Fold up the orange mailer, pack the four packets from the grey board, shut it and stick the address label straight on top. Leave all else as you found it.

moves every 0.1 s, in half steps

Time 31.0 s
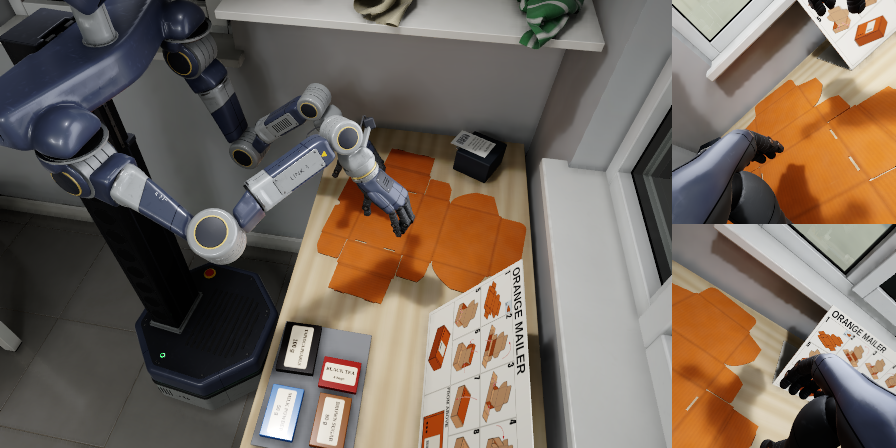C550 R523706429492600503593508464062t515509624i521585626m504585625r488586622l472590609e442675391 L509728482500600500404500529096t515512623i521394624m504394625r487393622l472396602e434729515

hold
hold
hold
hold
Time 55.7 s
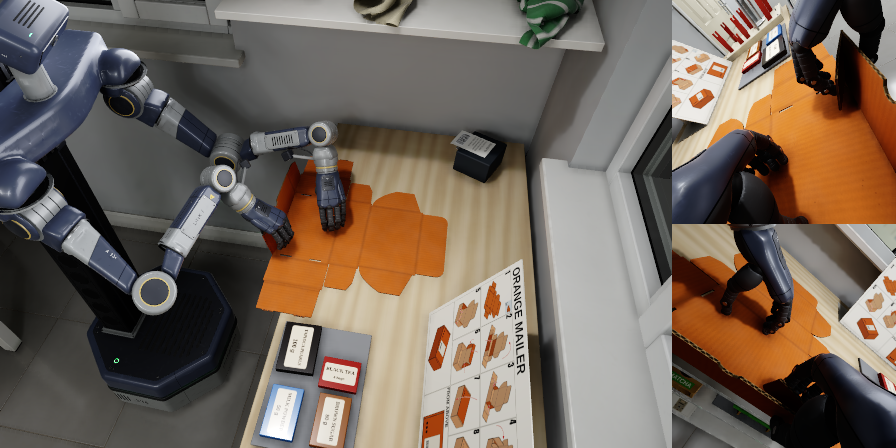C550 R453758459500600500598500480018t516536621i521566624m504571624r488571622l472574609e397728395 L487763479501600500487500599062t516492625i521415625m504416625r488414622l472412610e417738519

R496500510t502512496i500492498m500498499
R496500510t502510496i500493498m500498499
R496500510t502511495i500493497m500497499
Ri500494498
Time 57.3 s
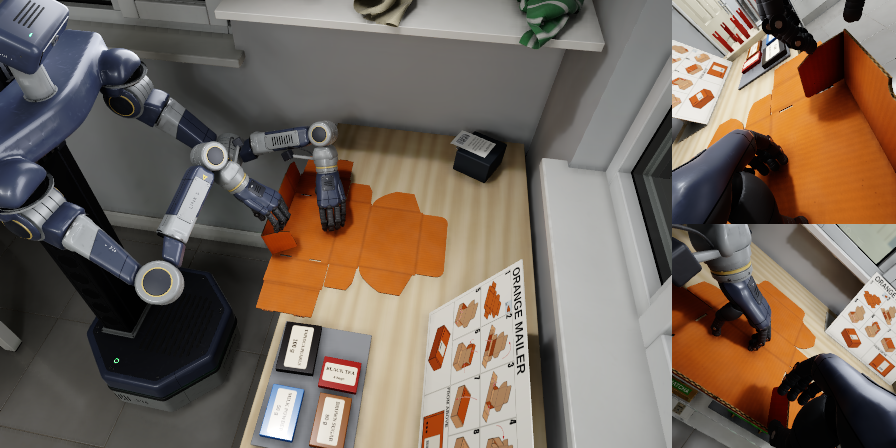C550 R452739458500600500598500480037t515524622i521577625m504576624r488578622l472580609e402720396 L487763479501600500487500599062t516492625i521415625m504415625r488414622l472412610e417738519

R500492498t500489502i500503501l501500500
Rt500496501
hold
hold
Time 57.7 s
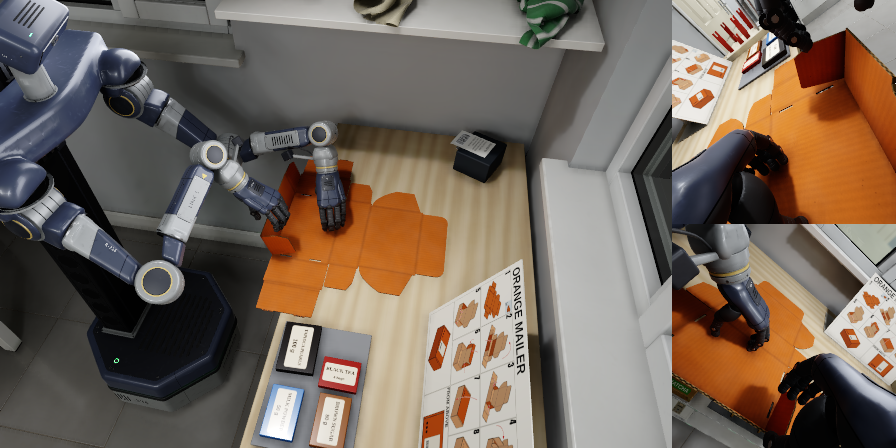C550 R452739458500600500598500480045t515517624i521577625m504577625r488578622l473579609e402720396 L487763479501600500487500599062t516492625i521415625m504415625r488414622l472412610e417738519

hold
R502502500
R504502500
hold
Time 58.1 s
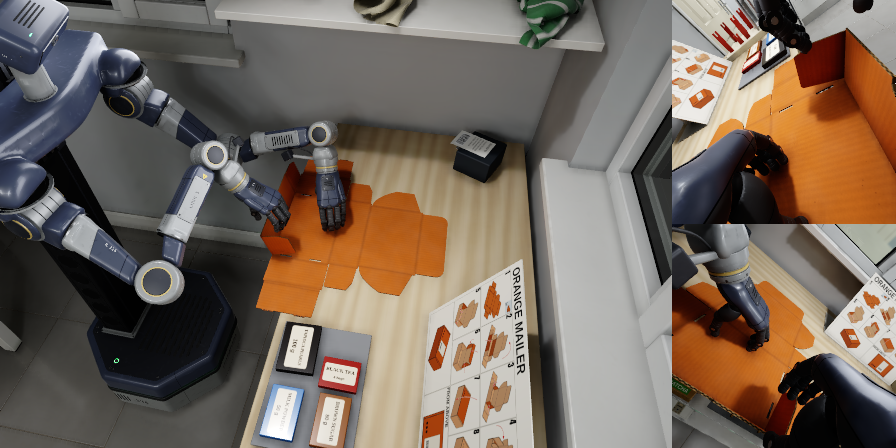C550 R452739458500600500598500480045t515517624i521577625m504577625r488578622l473579609e402720396 L487763479501600500487500599062t516492625i521415625m504415625r488414622l472412610e417738519

hold
hold
R520500496500484500500t500498500i500502500m500502500r500502500l500502500e496492482 L494508508
R538500488500468500500t500496500i500504500m500504500r500504500l500504500 L494484514498496502500
R540498484500464500500 L496462526496488500500
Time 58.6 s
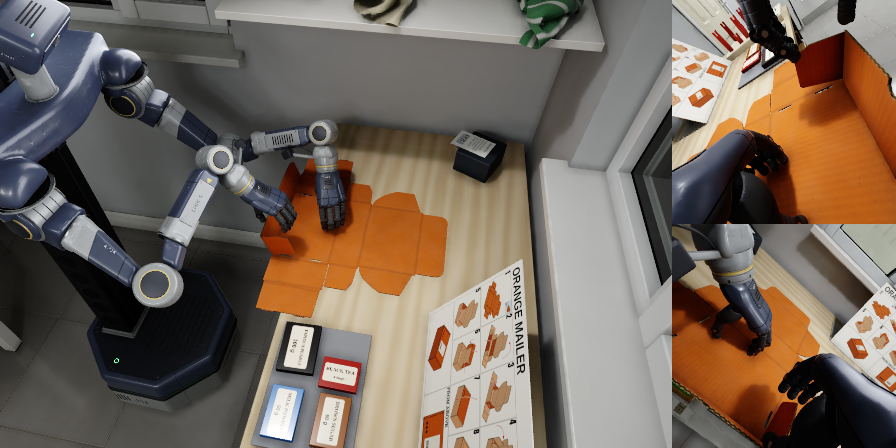C550 R457739457500600500600500492048t515515624i521579625m504579625r488579622l473581609e401719393 L487762481500600500486500599061t515491625i521415625m504415625r488414622l472412610e417738519

R536494486500464500500t500496500i500503500m500504500r500503500l500504500 L496444542496482498500t500501499i500499500
R536494486500464498500i500502500r500503500 L493442562496474498500
R538498488502464498500t500497500i500503500m500503500l500502500 L495446576494468498500
R536502498502464500500i500502500l500501500 L497450582492466498500
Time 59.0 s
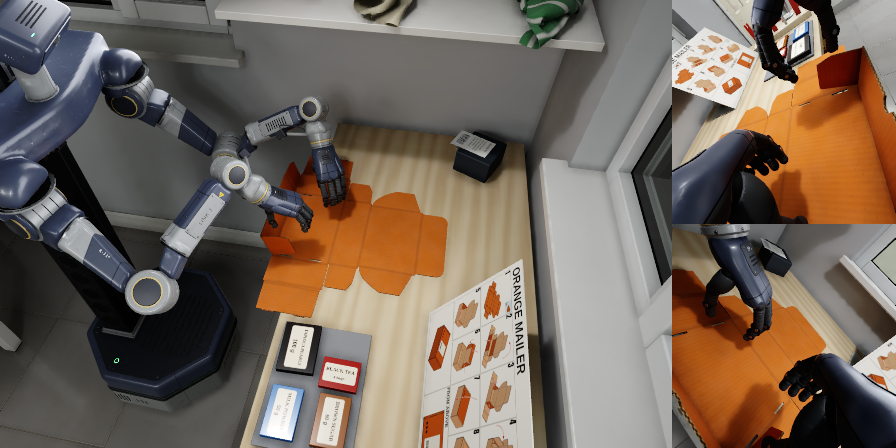C550 R466738454500600500598500520056t515512624i521582625m504582625r488583622l473585609e399718389 L486749493502600497467504594062t515492624i521414625m504415625r488414622l472412610e416740524

R532506510500462500500i500502500r500501500l500501500 L495450582494466498500
R532506518500464498500r500501500l500501500 L489456576494466498500
R532504520500464498500t500498500i500501500m500501500r500502500l500501500e512488514 L479464566492466496500
R530504518500464498500e514486516 L462482548492468492500
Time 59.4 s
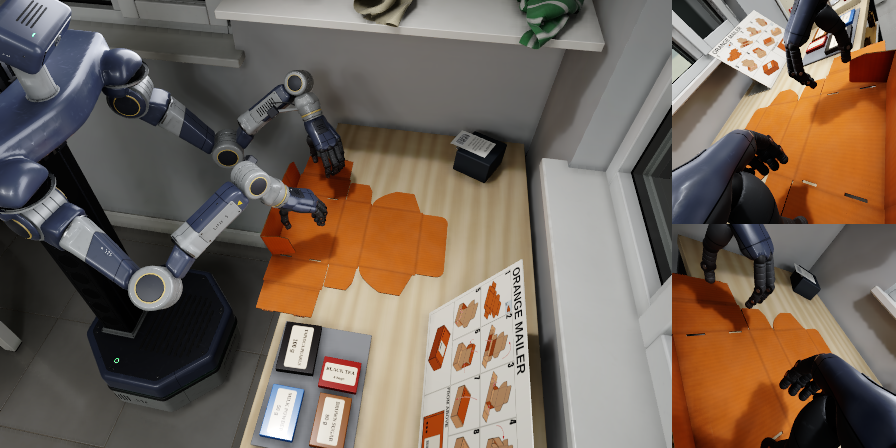C550 R474740457500600500588501547059t515510624i521584625m504584625r488584622l472587609e401716391 L484740510506599492444510582063t515492624i521414625m504415625r488414622l472412610e414742529

R530506518502464498500i500501500m500502500l500501500 L448502530494468490500
R530506518502464500500m500501500 L442508523492468488500
R528510518500464500500 L440508521492470488500
R522532518500466498500 L440510523492470488500
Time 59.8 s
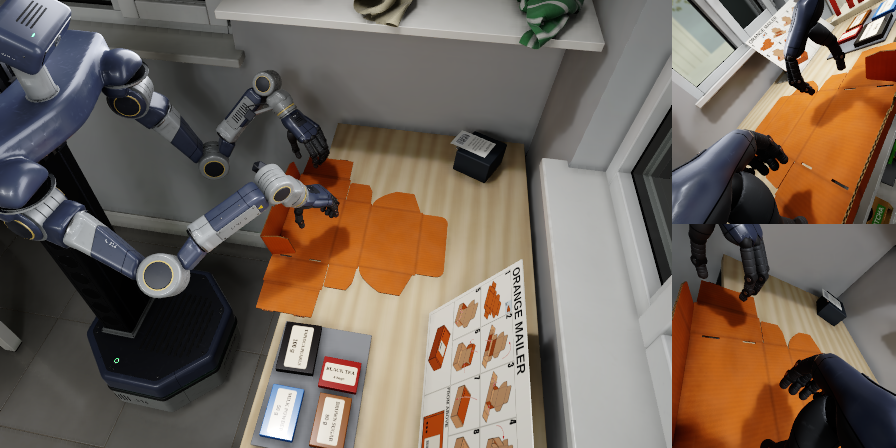C550 R481742462499600500572501570061t515509624i521585625m504585625r488585622l472588609e405713397 L473741516518598488427521565063t515492624i521414625m504415625r488414622l472412610e399754528

R516558516500468498500 L440510523492470488500
R508580512500470500500 L440508521492470488500
R502586510500474498500 L440510521492468488500
R498568506500486498500 L440510521492468488500
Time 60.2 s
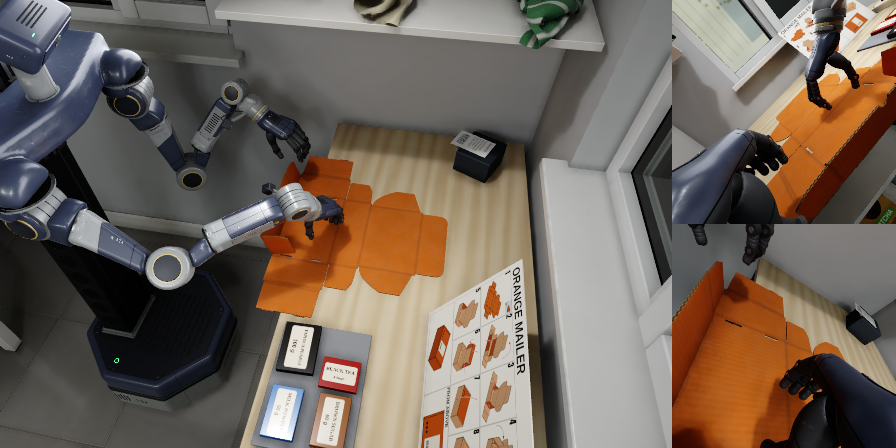C550 R484758465499600500554500584061t515509624i521585625m504585625r488586622l472588609e406718405 L460743522531594488416533543063t515492624i521414625m504415625r488414622l472412610e379763525

R498546500 L440510521492470488500
R498532498e498508502 L440510521492470488500
R496530498 L446514520492472490500
R498532496t500500501i500502500 L470544512494482494500
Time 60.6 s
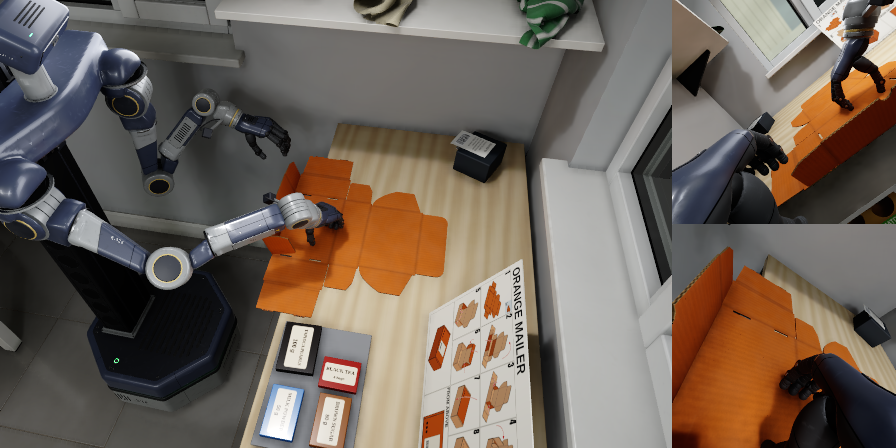C550 R484763465501600501553499585061t515508624i521584625m504584625r488585622l472588609e405720406 L447745527542590491412543521063t515492624i521414625m504415625r488414622l472412610e353765523

R498532496m500502501 L498574502
L516578490
Ri500503500 L526564484
L542538480
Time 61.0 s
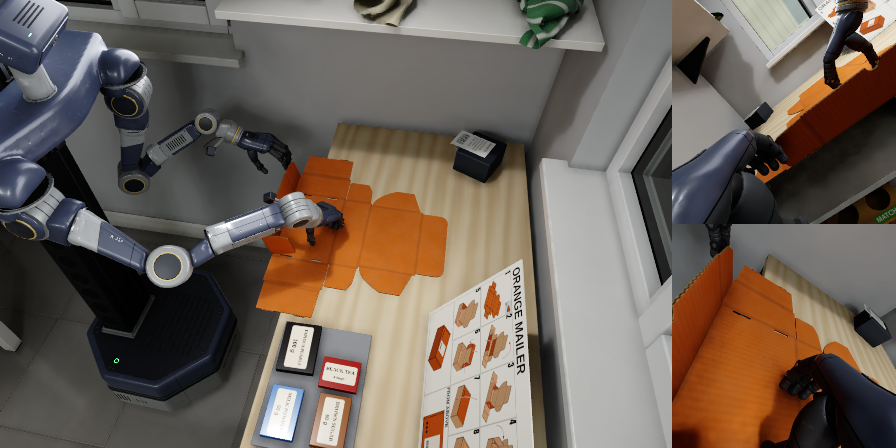C550 R484763466501600500552500585061t515508624i521583625m504584625r488586622l472588609e405719406 L449760525543590491412544518063t515492624i521414625m504415625r488414622l472412610e339763523

Ri500504501m499504501 L556516479t500499500i500501500r500501500
Ri500505501 L562504475502500502500
L562500469502500506500t500498500r500502500l500503500
Rm500504501 L552494456502500516500t500494500i500503500m500501500r500502500
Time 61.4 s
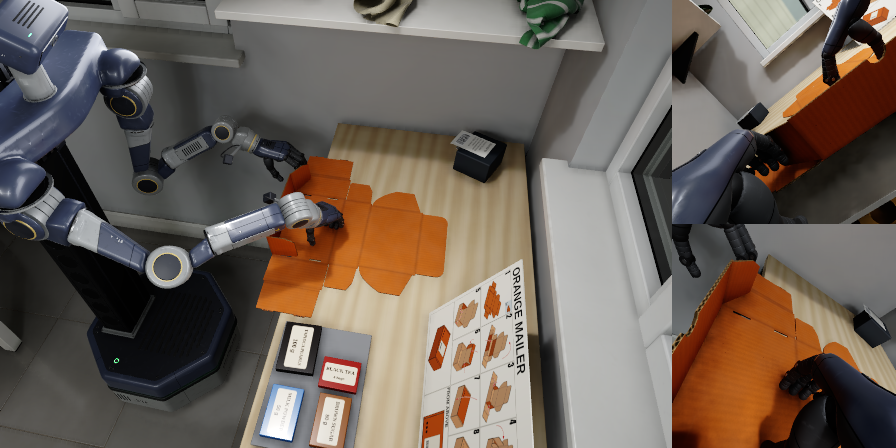C550 R484763466501600501552499585061t515508624i521583626m504585625r488586622l472588609e405719406 L462762520541591492411542518061t515491624i521416625m504415625r488415622l472413610e352765524

Rt501501501i500506500 L540490446506500526500t500488500i500505500m500503500r500503500l500504500
L527488444508500530500t501481499i500509500m500506500r500503500
Ri500507500 L512488446508500532500t501480497i500510499m500507499r500505500l500504500
Ri500504499 L502488450506500530500t501481496i500512499m500509499
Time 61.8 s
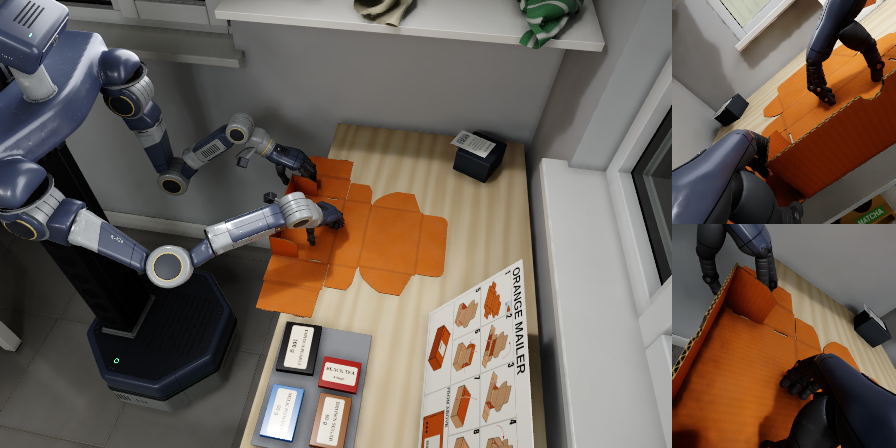C550 R484762466501600500552500585063t515508625i521586626m504585625r488586622l472588609e405719406 L467760508520598496404520519036t516474623i521425625m504420625r488419622l472417610e373764523

Rt500504500i500502500m500501500 L494490456506500528500t499508501i500499500m500503500r500504500
Rt500510500i500496500m500498500 L490490460506502524500t501511502m500502501r500504500l500503500
Rt501518498i500490500m500496500 L490492468504502520500t501509502i500496501m500502501r500504500
Rt501520498i500489500m500495500 L488496478t500499500i500502500m500500501r500508500l500508500
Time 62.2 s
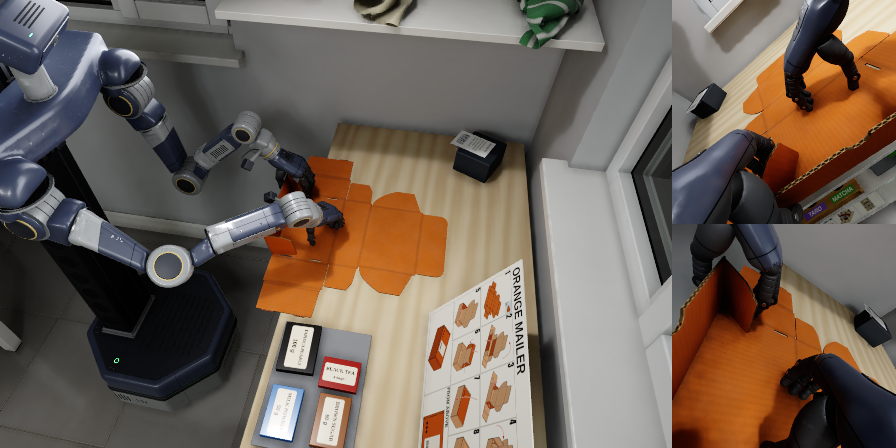C550 R484763466500600500552500585064t515507625i521588626m504584625r488586622l472588609e406719406 L464758500501600500402502520041t515481624i520425625m504425625r488424622l472421610e385761520

L488500484500500504500t501488499i500507500m500501500
Rt500516499i500492500m500497500 L488502488t502478495i500512498m500503499
Rt500511500i500493500m500501500 L490500490t503471491i500516497m500506498
Rt500507500i500494500m500502500 L492500492t502485495i500509498m500503499
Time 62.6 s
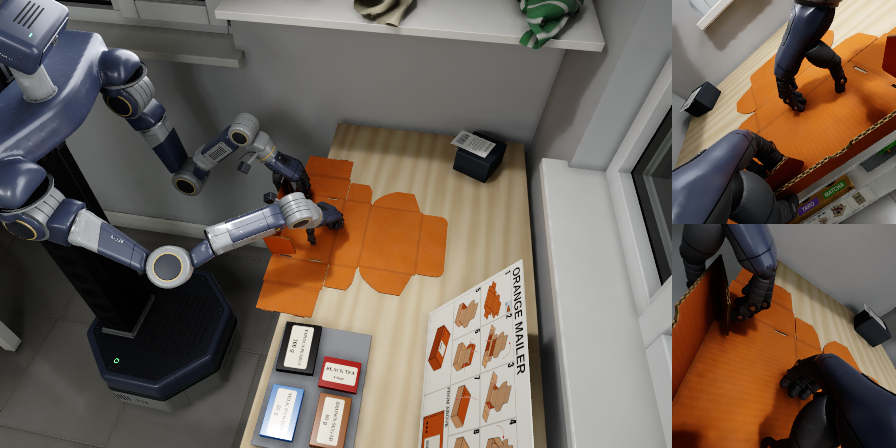C550 R484763465500600500553500585057t515511624i521586625m504581625r488586622l472588609e405719406 L461758497500600500402500520018t515465622i520435624m504428624r488430622l472428610e385761519

Rt500504500i500496500m500503500 L492500494t502489496i500508498m500505499r500504500l500504500
Rt500503500i500497500 L492498494t502493498i500507498
Rt500502500i500498500 L492500492t502491497i500510497m500505499
Rt500502500m500502500 L494500492t502488495i500511496
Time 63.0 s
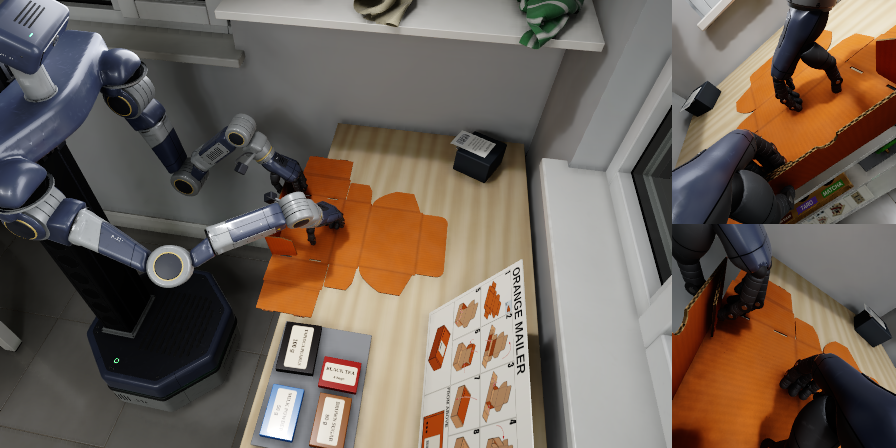C550 R484763466500600500553500585059t515509624i521585625m504583625r488586622l472588609e405719406 L460758497500600500402500519009t515459620i520438624m504433623r488434622l472431610e383761519

Rt500502500i500499500 Lt502491496i500508497
Rt500501501m500502501 L498498494t501497499i500503499m500499500
Ri500500501 L498496496t500501500i500499500m500498500r500499500l500499500
L500494498t500502500i500499500m500496501r500498500l500498500
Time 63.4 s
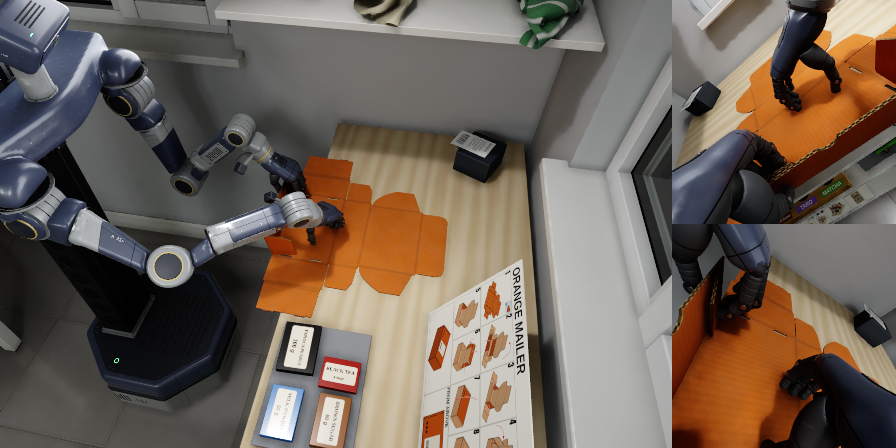C550 R484763466500600500553500585060t515509624i521584625m504583625r488586622l472588609e406719406 L459758496500600500402500519009t515460621i520437624m504434623r488434622l472431610e383761519

Rt500501500 L502490500t501500500i500501500m500499501r500499500l500499500
L502474502t501500500i500499500m500498501r500498500l500498500
L502458502t500502500i500497500m500497500r500496500l500496500
L502450502t500513502i500491501m500494501r500492500l500492500
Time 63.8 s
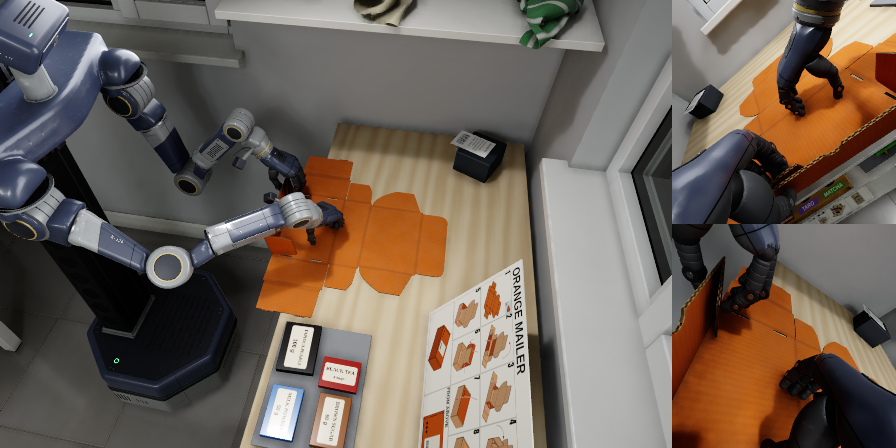C550 R484763466501600501553499585060t515509624i521585626m504584625r488586622l472588609e405719406 L459752496500600500402500520015t515463621i520434624m504431624r488431622l472429610e388760518

L504446504t500514502m500498501r500496500l500496500
L506444508t500521502i501488501m500495501r500493500l500494500
L506448510t500518501i501490500m500496500r500496500
L504468506t500508501i501496500
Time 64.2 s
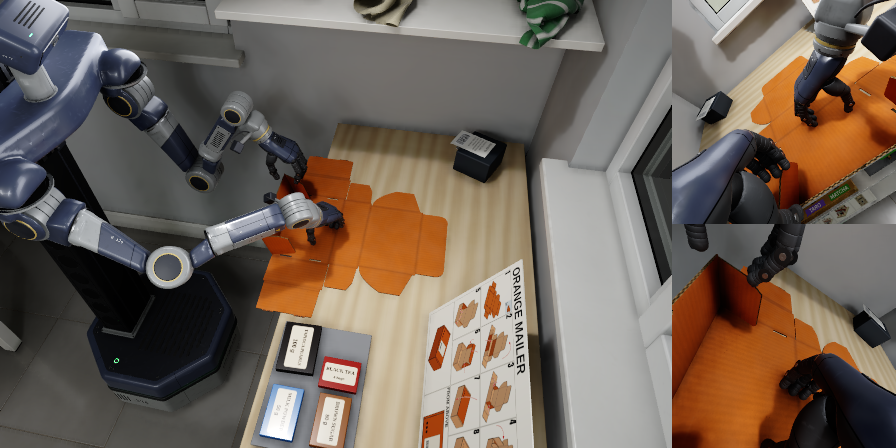C550 R484763466501600501552499585060t515509624i521584626m504584625r488585622l472588609e405719406 L460740498500600500402500520045t515484624i521422625m504425625r488424622l472421610e398754516

L502490502t500500501i500501500m500498500
hold
hold
hold
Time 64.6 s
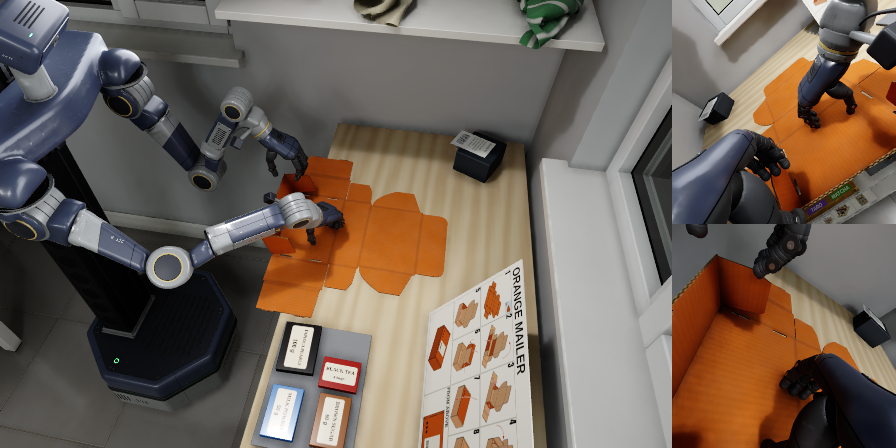C550 R484763466501600501552499585060t515509624i521584626m504584625r488586622l472588609e405719406 L460739498500600500402500520046t515484625i521423625m504423625r488423622l472420610e399753516

hold
L502502500
L504502500
hold
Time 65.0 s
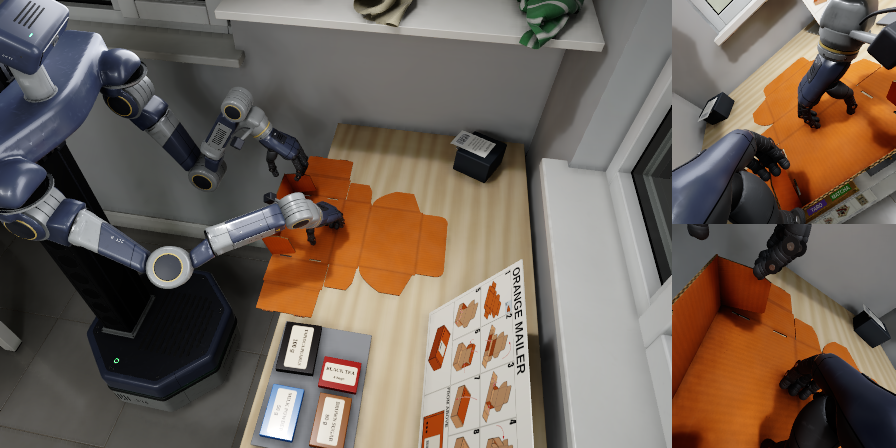C550 R484763466501600501552499585060t515509624i521584626m504584625r488586622l472588609e405719406 L461739498500600500402500520046t515484625i521423625m504423625r488423622l472420610e399753516

hold
hold
R496510496 L530494530494500500500t500502499i500498500m500497500r500497500l501497499
R496488498 L557486561486500500500t500504499i500496500m500496500r500496500l501496499
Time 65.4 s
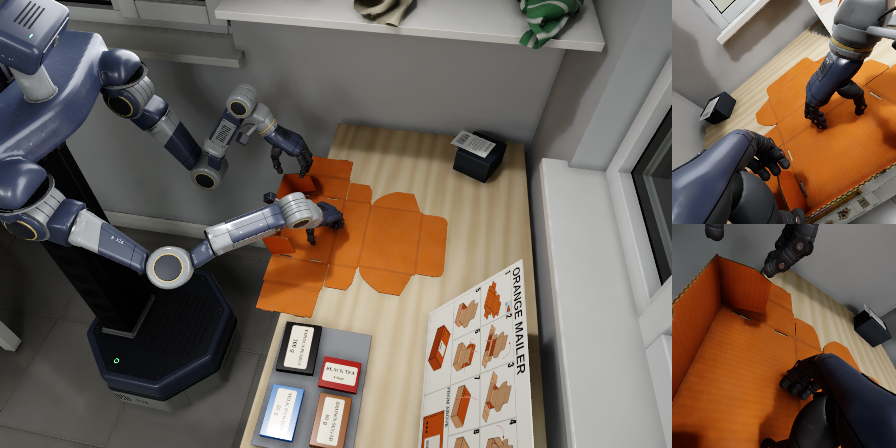C550 R484762465500600500552500585061t515510624i521585626m504585625r488586622l472588609e405719406 L465738503500600496402500520047t515484624i521422625m504422625r488421622l472419609e401753517

R496474502500506500500 L563482573482500500500t500505499i500495500m500495500r500495500l500495500
R494464504500514500500t500499501i500500499m500501500 L559480571482500500500t500504500l500497500
R488476504500524500500 L557480569484500500500t500504500i500496500m500496500r500496500
R488490504500530500500t500499500 L559482567484500500500m500496500r500496500l500497500
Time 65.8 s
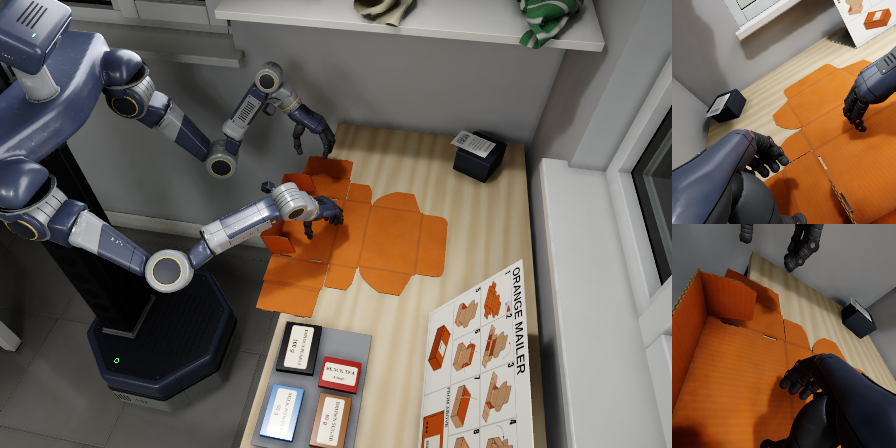C550 R483757466500600500564500577061t515509625i521585625m504586625r488586622l472588609e405719403 L480734518499599483402502520058t515490624i521417625m504417625r488416622l473415609e410746522

R488498504500534500500i500501500 L557492559480500500500t500503500i500497500
R488498504500534500500e494502486 L556500549474500502500
R488498504500534500500 L552504540470500504500
R488498504500534500500 L550506536468502504500
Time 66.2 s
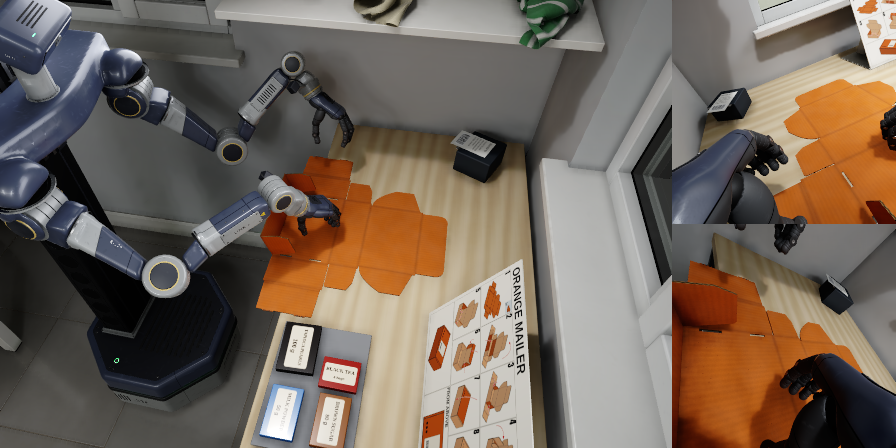C550 R481757467500600500582500558062t515508624i521585625m504586625r488586622l472588609e403720400 L492734528495593463402503520062t515492624i521415625m504415625r488414622l472412609e417739528

R486498502500534500500 L550508534468500502500
R488498502500536500500 L548506532470500502500
R488498504500536500500 L528504518482500502500
R488498506500534500500
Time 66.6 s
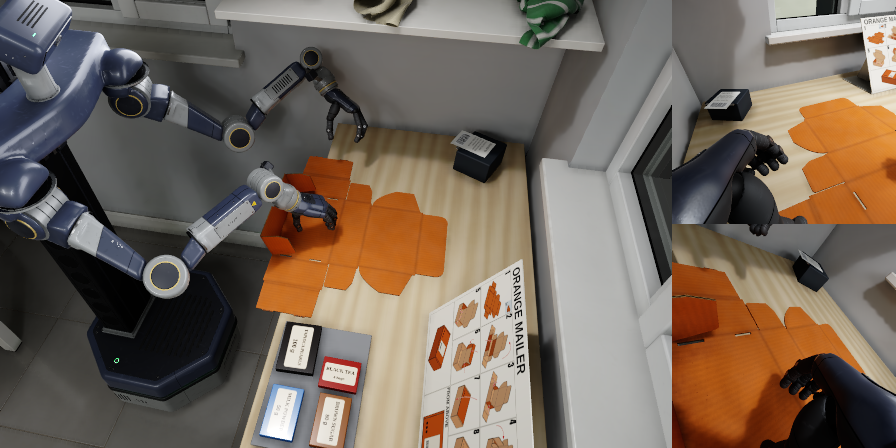C550 R479757468500600500594500533062t515508624i521585625m504586625r488586622l472588609e403721401 L501735533493584447402505520062t515492624i521415625m504415625r488414622l472412609e422731534

R486498504500534500500
R486498504500534500500
R488498504500534500500e508494518
R488498504500534500500e510490520
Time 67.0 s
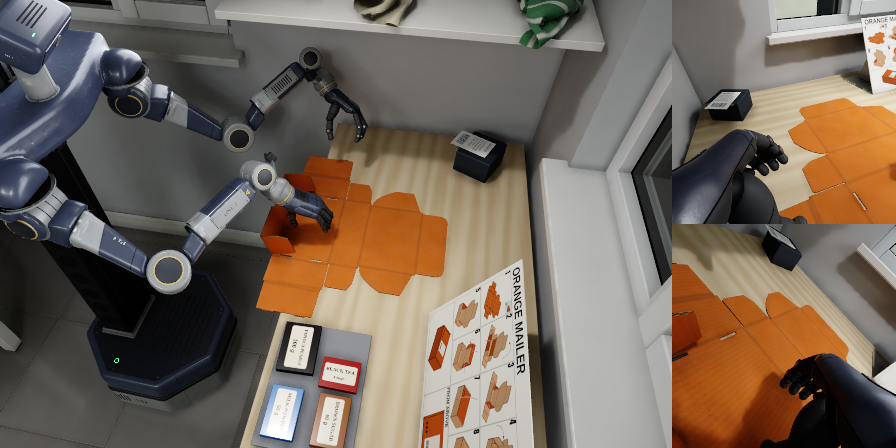C550 R476756469500600500600500507062t515508624i521585625m504586625r488586622l472588609e404722404 L501735533494585447402505520062t515492624i521415625m504415625r488414622l472412609e421732533

R488498504500534500500
R488498502500534500500
R490508502500528502500
R492518502500522502500
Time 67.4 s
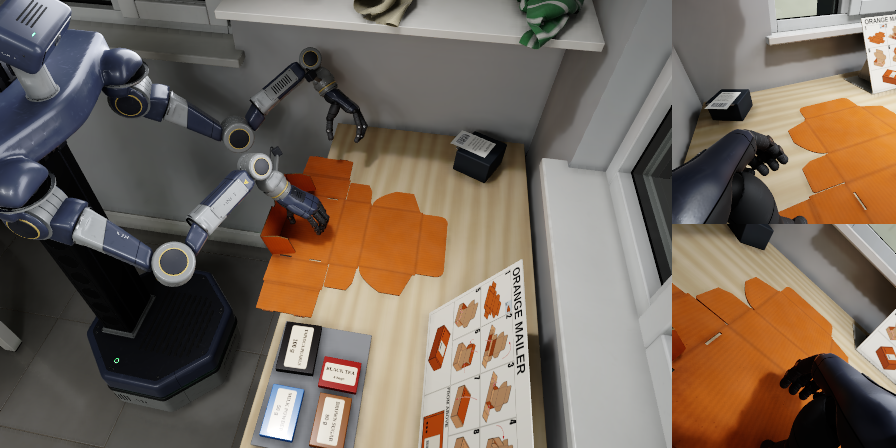C550 R475758470500600501599500484062t515508624i521585625m504586625r488586622l472588609e405721409 L501735533494585447402505520062t515492624i521415625m504415625r488414622l472412609e421732533

R494528500498512500500
R496534500
R498530498500500500500
R496522498500500498500
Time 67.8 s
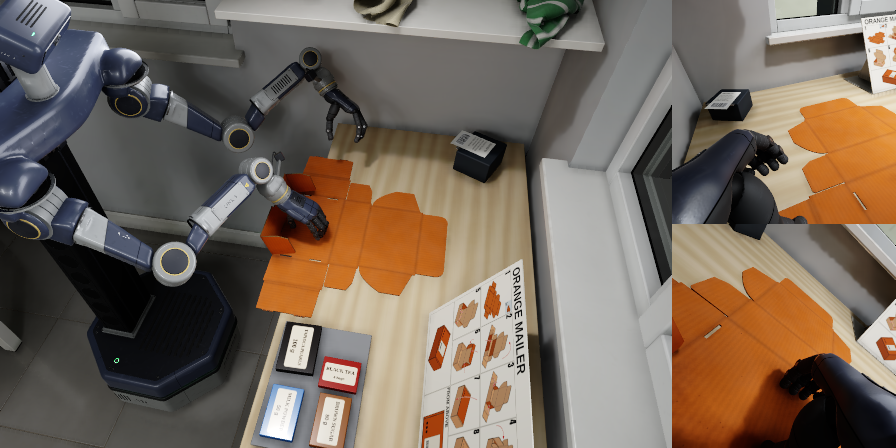C550 R474763470501600500598499480062t515508624i521585625m504585625r488586622l472588609e404724411 L500735533494585447402505520062t515492624i521415625m504415625r488414622l472412609e421732533

R494520498498500488500
R492520498494500476500
R490520498492500470500e484522482
R490520498492500468500e484522484
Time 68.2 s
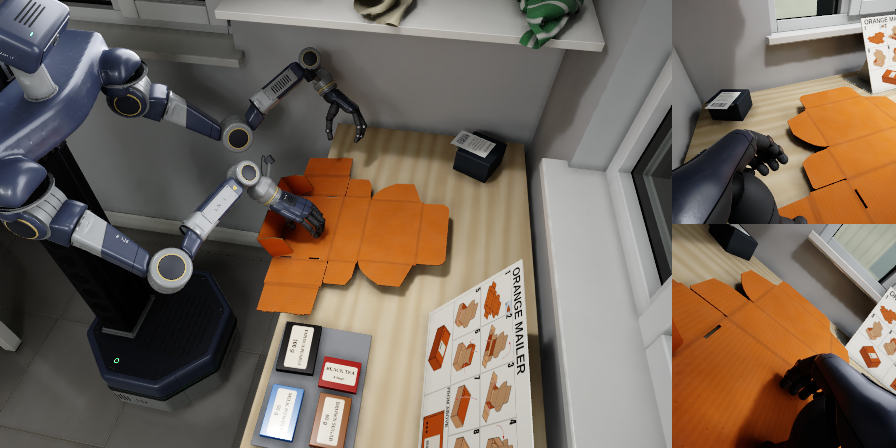C550 R474762471520598496596479481062t515507624i521585625m504585625r488586622l472588609e402727408 L500735533494585447402505520062t515492624i521415625m504415625r488414622l472412609e421732533

R492520498494500468500e484524488
R492520498494500470500t500502501
R494522498492500470500t501502501
R494522498492500468500 L502504498
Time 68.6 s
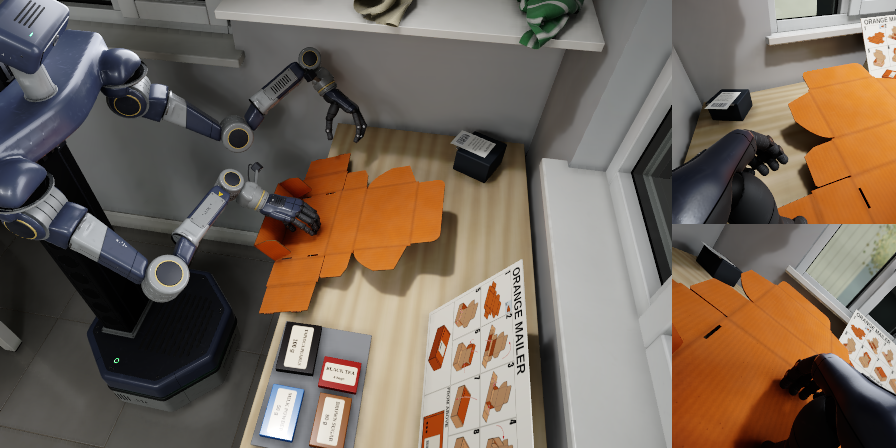C550 R473762471544589492588455482062t515508625i521585625m504585625r488586622l472588609e399731406 L500735533494585447402505520062t515492624i521415625m504415625r488414622l472412609e421732533

R496522498492500468500i500501501 L504526486492500502500
R498522496492500470500m500502502 L506550472486500504500
R500520496494502470500e492512504 L508560468484502504500
R502520496494502470500m501501501 L508556470484502502500
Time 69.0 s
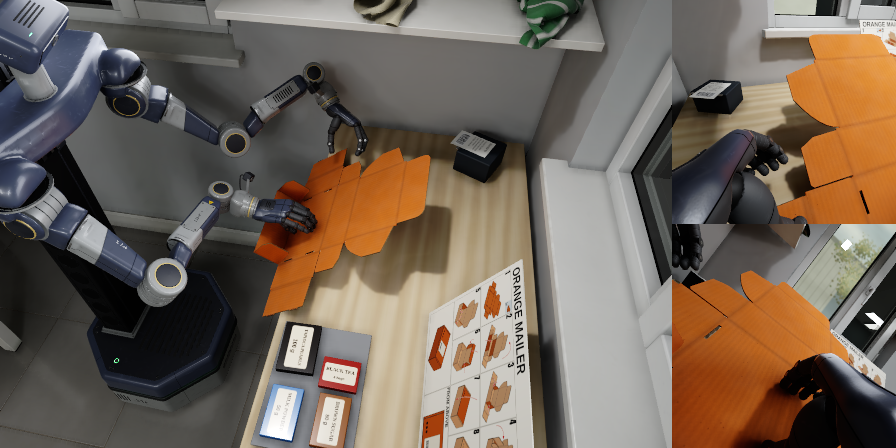C550 R471763471564576488574435484062t514508625i521586626m504585625r488586622l472588609e396735406 L502745527491578439402505520062t515492624i521415625m504415625r488414622l472412609e419735531

R504518496496500482500 L504536482490500502500
Rt502501500
R510516494498500500500i500500499 L500500498
hold
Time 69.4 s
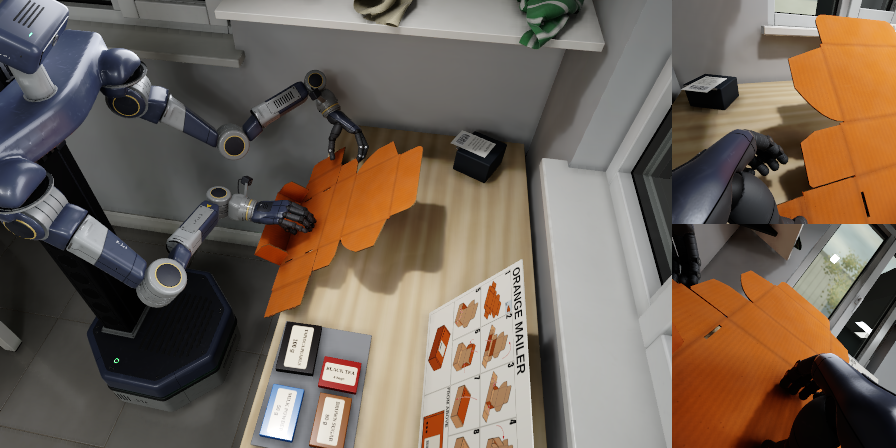C550 R471763471569572487570430485062t515509624i521586626m504585625r488586622l472588609e396736406 L502748525491577436402505520062t515492624i521415625m504415625r488414622l472412609e418737530

Ri500499499 L500500496
Rt502501500 L496502474
L486500456
L474486462498500496500
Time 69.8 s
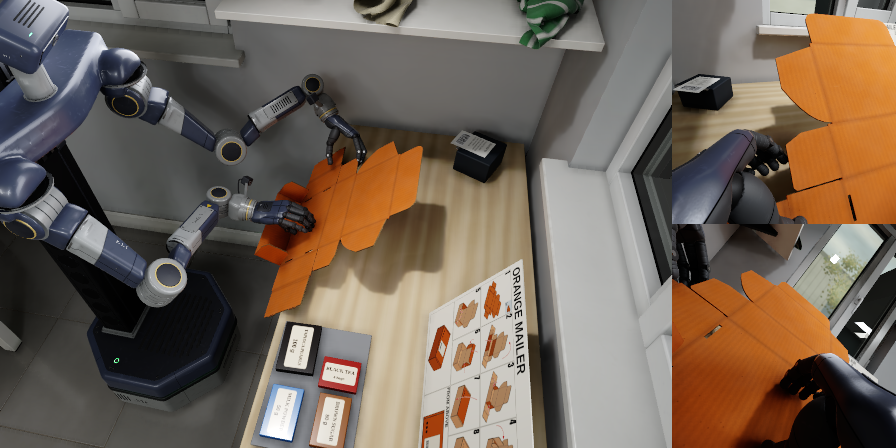C550 R471763471569572487570430485062t515508624i521585625m504586625r488586622l472588609e396736406 L499747519491577436402506520062t515492624i521415625m504415625r488414622l472412609e416739527

L464470480498500490500
L458464486496500486500
L456464480496502484500
L458466474496502486500
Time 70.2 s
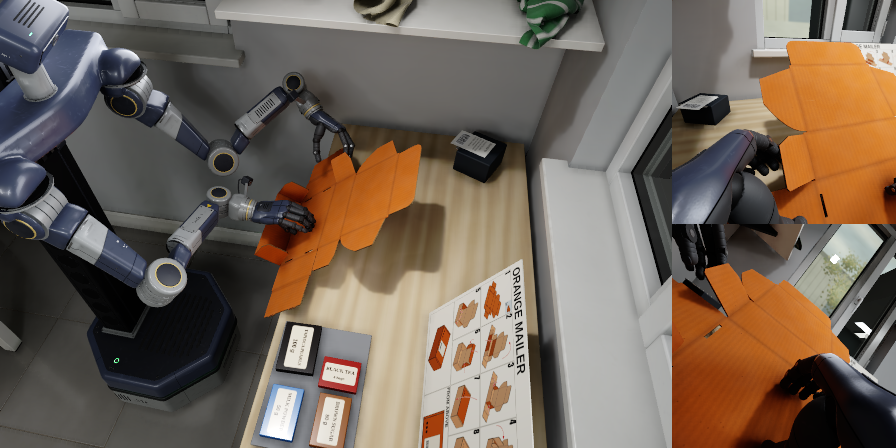C550 R471763471569572487570430485062t515508624i521585625m504585625r488586622l472588609e396736406 L490739515500576435403517519062t515492624i521414625m504415625r488414622l472412609e410745523

Rt503501501 L462470468498502490500
Rm501501502 L466474460
L470480456
L478488448498500500500i501502501
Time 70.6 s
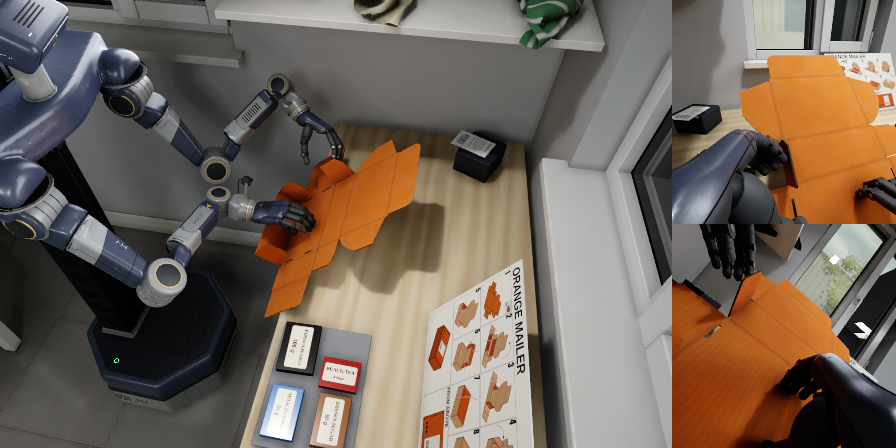C550 R471763471569571487570430485062t515508625i521585625m504585625r488586622l472588609e396736406 L483734506503575434404521519063t515492624i521414625m504415625r488414622l472412609e406749519

L487496444
L498502446
L508508448
L514512450
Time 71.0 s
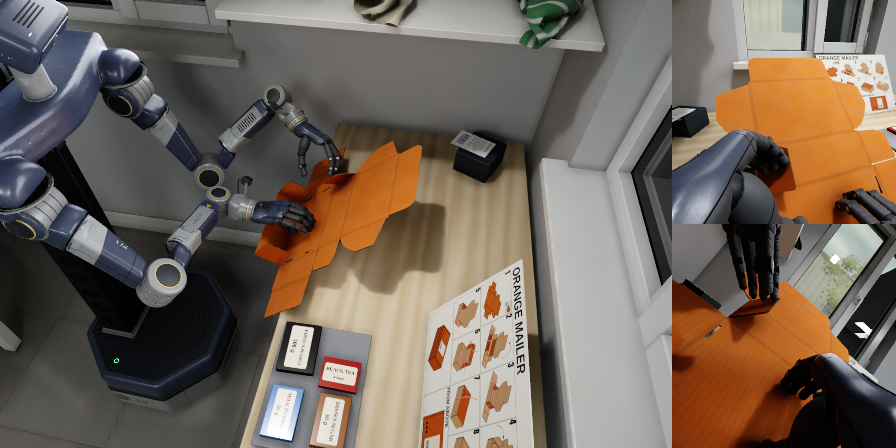C550 R471763471569572487570430485061t515509625i521585625m504585626r488586622l472588609e396736406 L483734494503575434404521519062t515492624i521416626m504415625r488414622l472412609e402751514

L516514454e494500480
L518520462i500499499
Rm500502501 L518522472
R510516496t502500500 L512516484
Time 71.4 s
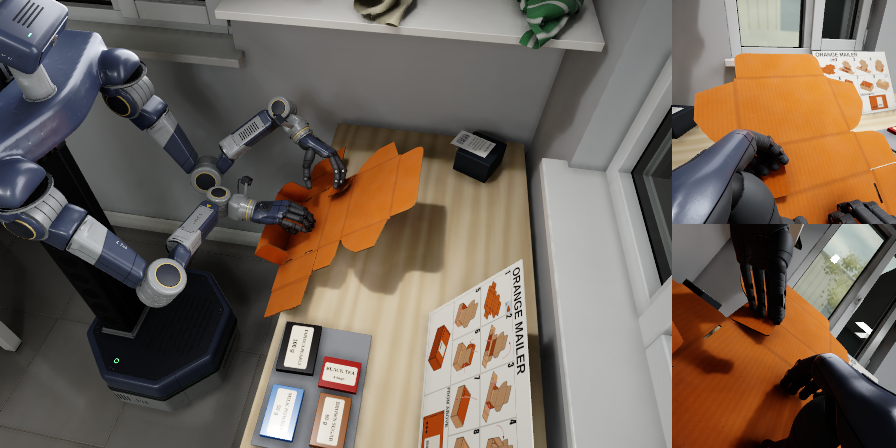C550 R471763471569572487570430485061t515509625i521585625m504585626r488586622l472588609e396736406 L486738487503575434404521519062t515492624i521415625m504415625r488414621l472412609e401752511

L504504498
Rm500502500 L488484524504506498500
L476468548510512494500
L477472558516518490500
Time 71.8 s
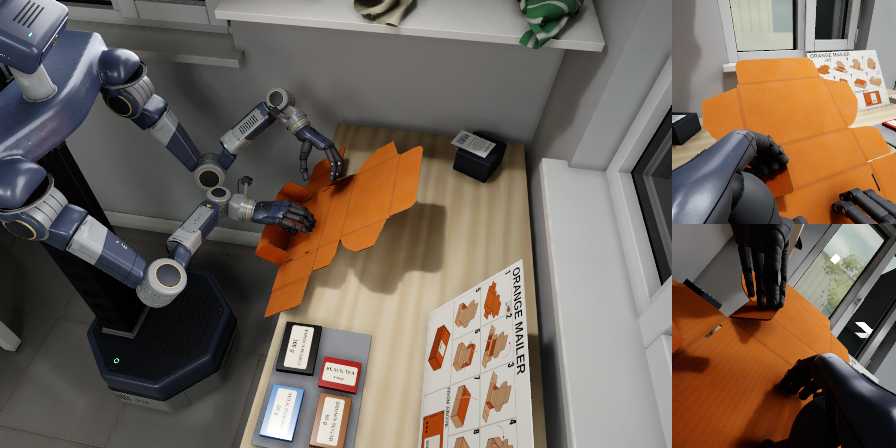C550 R471763471569572487570430485062t515509624i521585625m504586625r488586622l472588609e396736406 L483734494502578438406523526062t515492624i521415625m504415625r488414622l472412609e403750513

Rm500501501 L484482554520522490500t500499500m500501500r500501500l500501500
Rt503499500 L494486534520524488500
L502490514520526486500t500498500i500501500m500500501r500502500l500501500
L504490504520526486500m500501500
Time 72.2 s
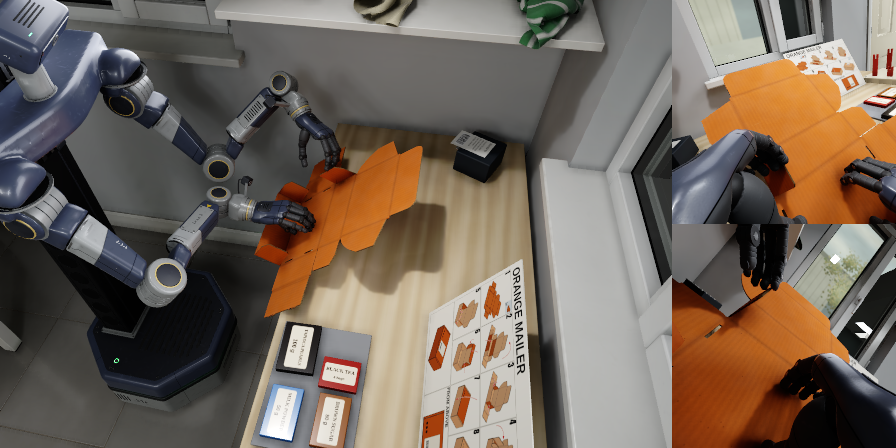C550 R471763471569572487570430486062t515508624i521585625m504586625r488586622l472588609e396736406 L482731500499587451416526547061t515491624i521415625m504415625r488415622l472413609e409746518

L504490502518526486500m500500501l500501500
L506490502518526486500t500494500i499503500m500502499r500501500
L504492504518526486500t500499500i500501500m500501500r500502500l500502500
L504492504518524484500t500495500i500503500m500502499
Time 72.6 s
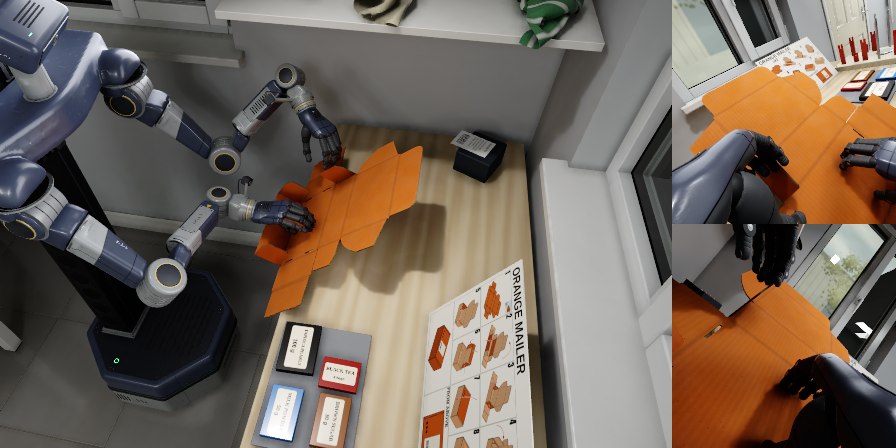C550 R471763471569572487570430486062t515508624i521585625m504585625r488586622l472588609e396736406 L482729502501593464430526567055t515488624i521417625m504417625r488417622l472415609e414742521

Rm501501502 L504490502518524484500t500500501i500501500m500500501r500502500l500502500
L504490502518524486500t500495500i500503500m500501500
L504492502518526486500t500500501i500501500m500502500r500502500l500501500
L504492502518526486500t500496499i500502500m500501499l500501500
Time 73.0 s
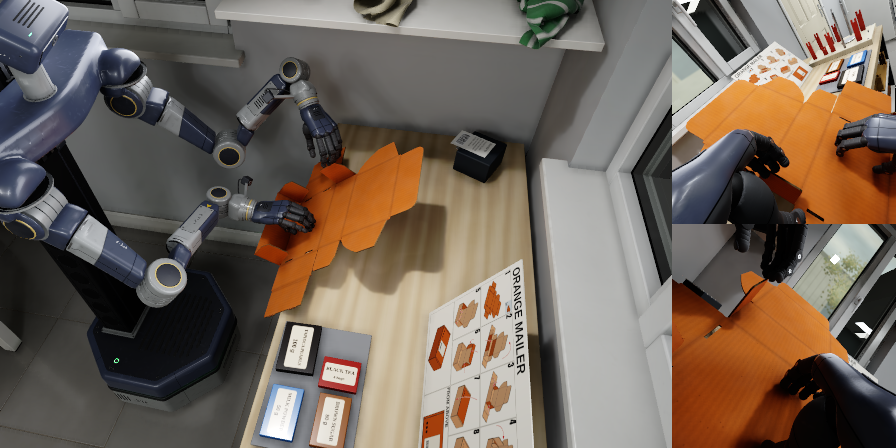C550 R471763471569572487570430485062t515508624i521585625m504585626r488586622l472588609e396736406 L483727503506597477448523582051t515485625i521420625m504418625r488419622l472417609e418738524

L504494504518526486500t500501500m500503500r500502500l500502500
L506494502516526486500t500496499i500502500m500501500
L506498498512528486500t500501500i500502500m500502500r500502500l500502500
Rt504500501 L504498496510530488500t500496500m500500501
